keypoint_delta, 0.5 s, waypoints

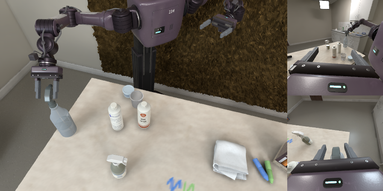R -400 613 496, -1 61 -79, -100 0 2, 60. L 338 528 842, -76 7 -64, -63 9 77, 110. Camera 928, 0 78 63, 100 0 0

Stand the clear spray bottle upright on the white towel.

R500523497449502502553502500 L500500500500500500500500500
